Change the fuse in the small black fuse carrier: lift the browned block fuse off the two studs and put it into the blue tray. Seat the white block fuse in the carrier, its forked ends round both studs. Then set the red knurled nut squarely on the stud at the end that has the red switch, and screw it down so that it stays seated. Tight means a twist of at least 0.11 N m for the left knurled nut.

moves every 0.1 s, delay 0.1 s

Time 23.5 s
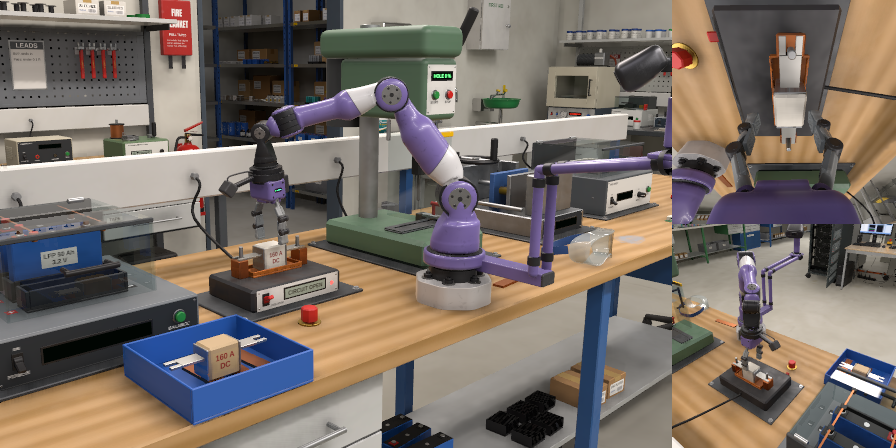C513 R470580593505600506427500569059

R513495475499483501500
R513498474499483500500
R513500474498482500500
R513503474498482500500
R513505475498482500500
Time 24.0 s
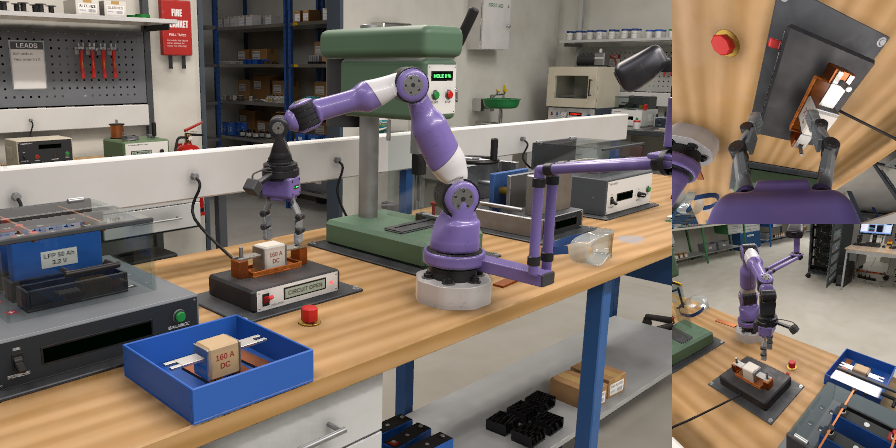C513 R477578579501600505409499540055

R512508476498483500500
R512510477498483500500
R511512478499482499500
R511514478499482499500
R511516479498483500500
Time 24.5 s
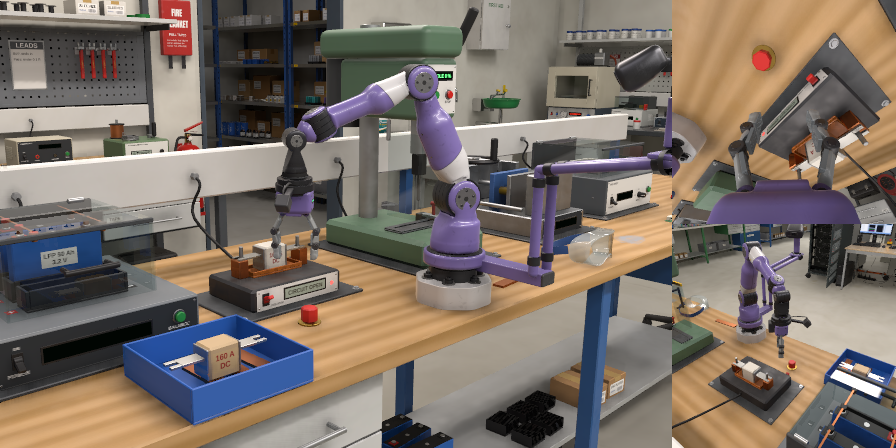C513 R484584566500600504400500507055

R510518481498483500500
R510519482498483500500
R509518483498484500500
R506514487499488500500
R504509491499492499500
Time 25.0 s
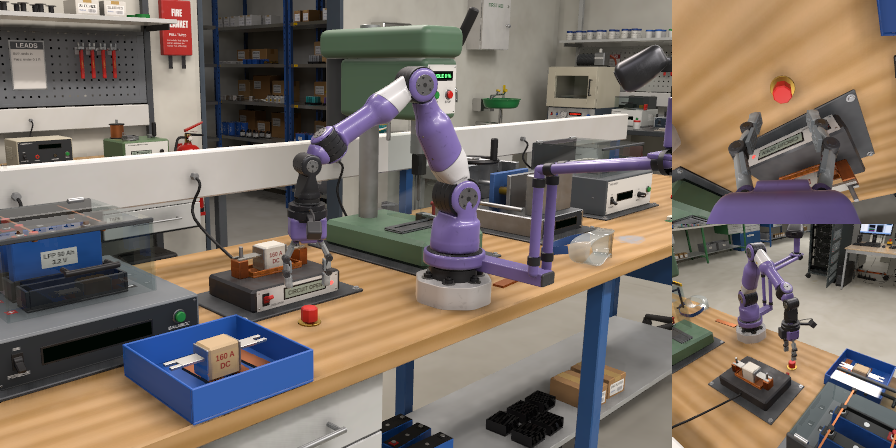C513 R489594556500600501403500476055

R502504495
hold
hold
hold
R500512500
R499523500
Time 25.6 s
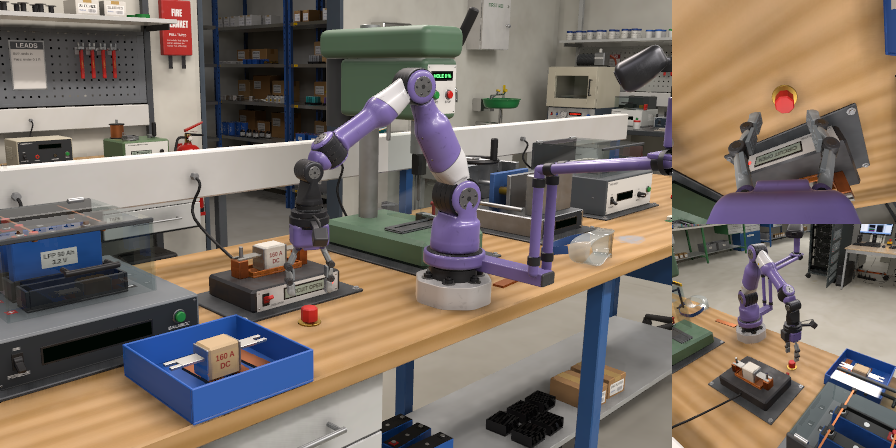C513 R490595554500600500404500471055

R499524500
R500519500500500501460
R500512500500500501460
R500506500500500500460
hold
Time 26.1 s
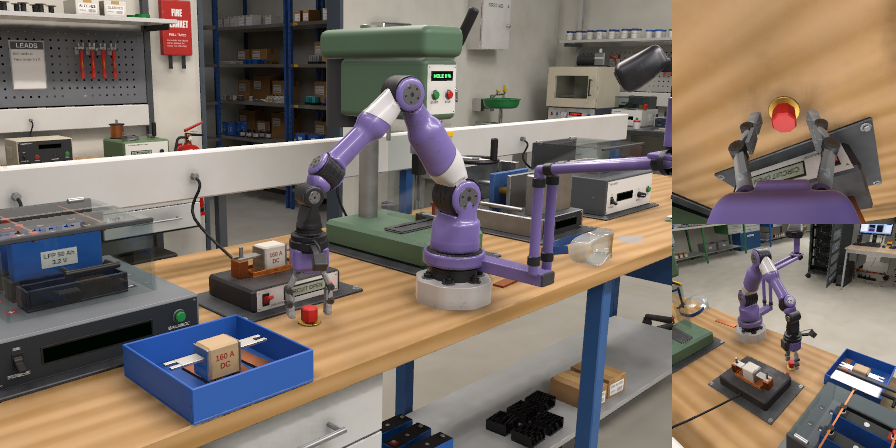C513 R490606554500600500404500471055

R500500500500500500460
R500500500500500500490
R500500500500500500490
R500500500500500500490
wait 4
R500490500
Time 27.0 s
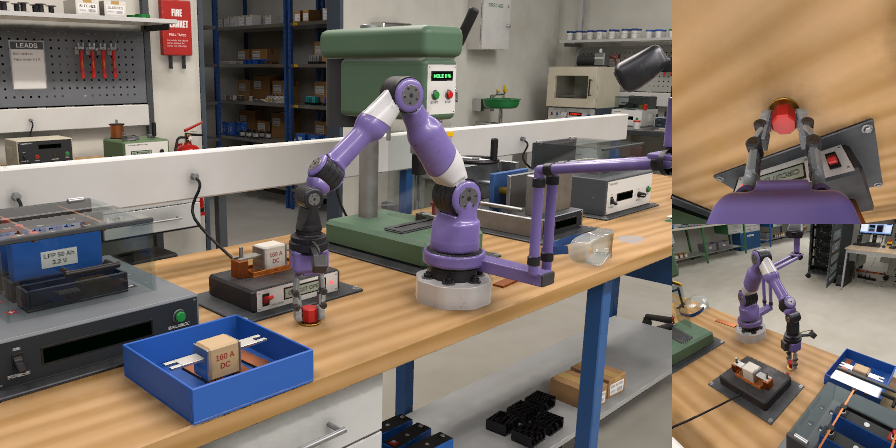C513 R490607554500600500404500471028

R500479500
R500475500
R500476500
R500485500
hold
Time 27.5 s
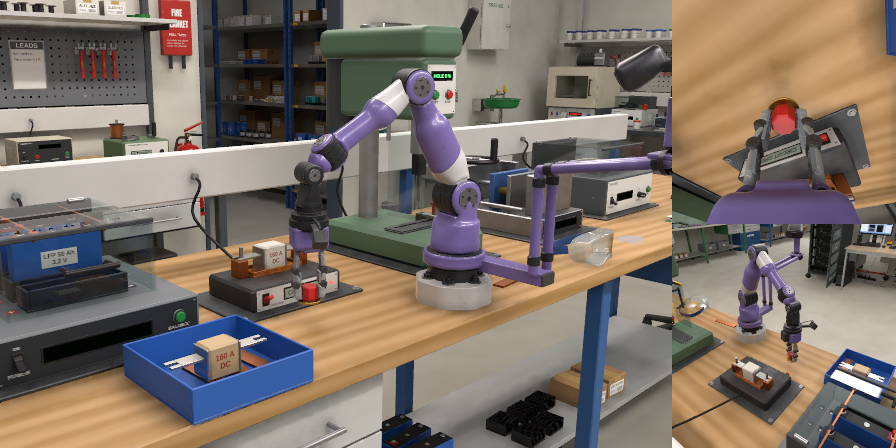C513 R490595554500600500404500471028

hold
hold
R496490504500494500500
R492480507500487500500
R490476509500484500500
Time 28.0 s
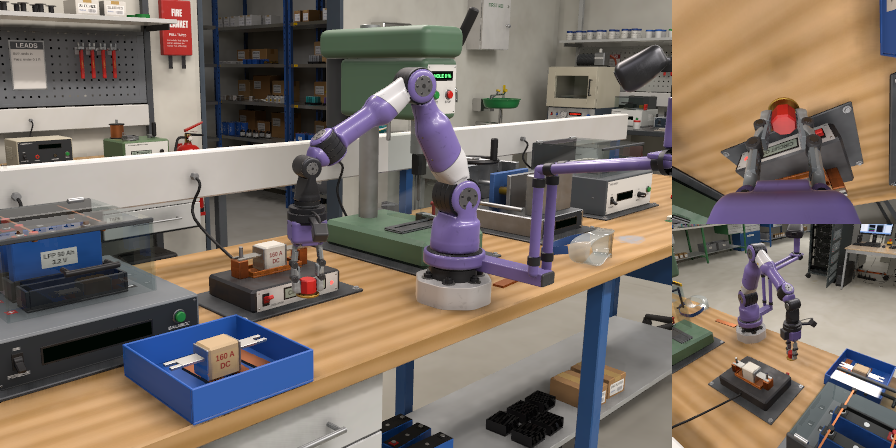C513 R488592555500600500406500465028

R488475510500483500500
R486476511500482500500
R486479513500482500500
R485482514500483500500
R483484515501483501500
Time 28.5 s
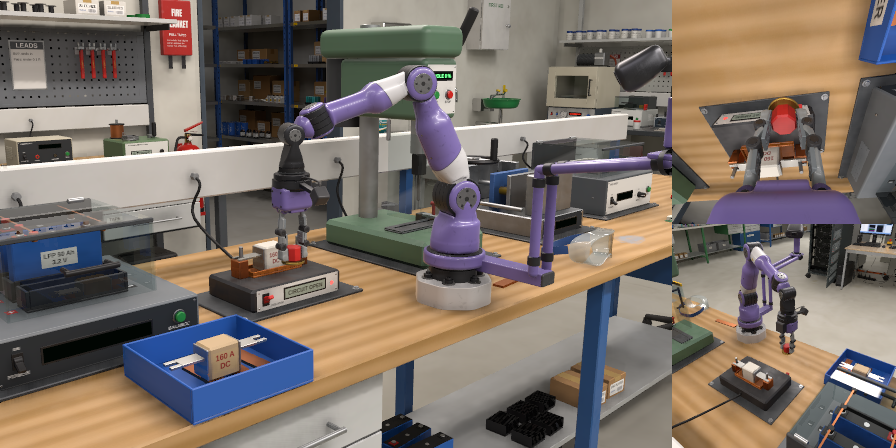C513 R481579562500600499423500436028

R481488516501482501500
R480491517500482500500
R479494519500482500500
R478496519500482500500
R477498520501482501500
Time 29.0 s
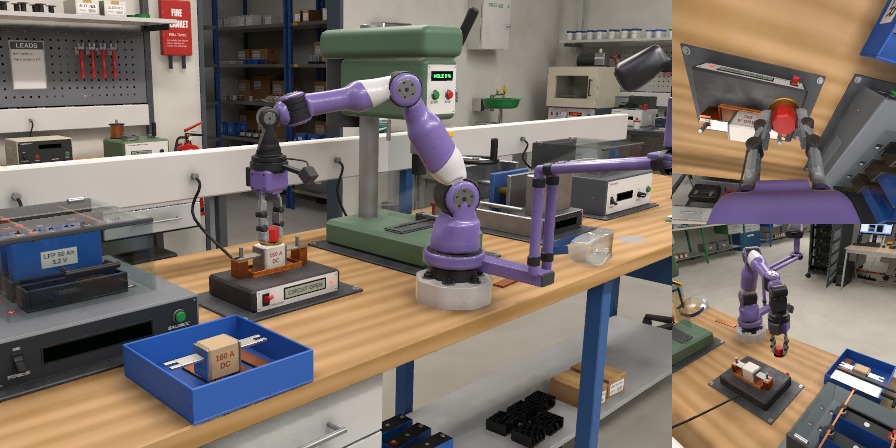C513 R470574571501600499450500414028

R476500521501483501500
R476502521500483501500
R478503520500483501500
R483507515500487501500
R489511509500493501500
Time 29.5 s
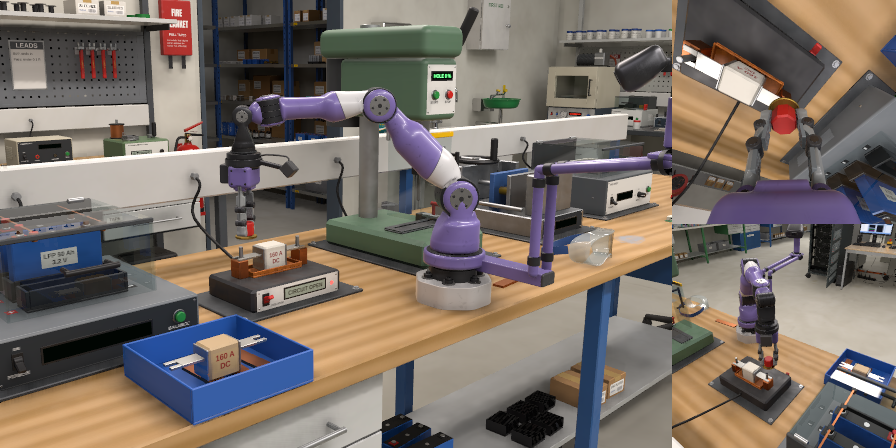C513 R458574582500600500480500402028

R495508504500497500500
hold
hold
hold
R499509499
R499517499
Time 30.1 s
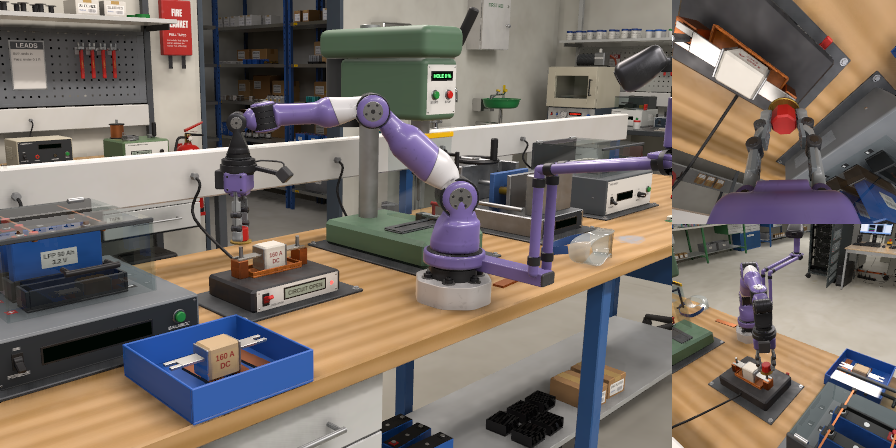C513 R456577584500600500485500401028

R500517499
R500514500500502501500
R500508500500514501500
R500503499500528500500
R500503499500540500500
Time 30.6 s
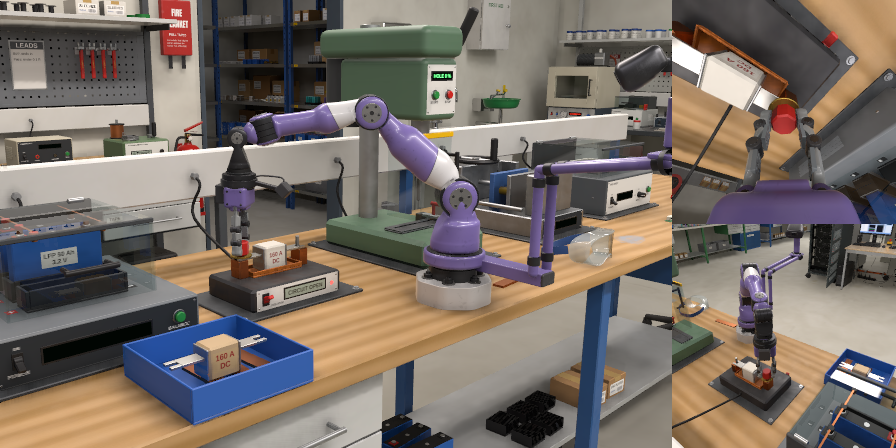C513 R456584584500600500475500403029

R500503499500548500500
R500503499500552499500
R500503499500552500500
R500503499500552500500
R499503499500553500500
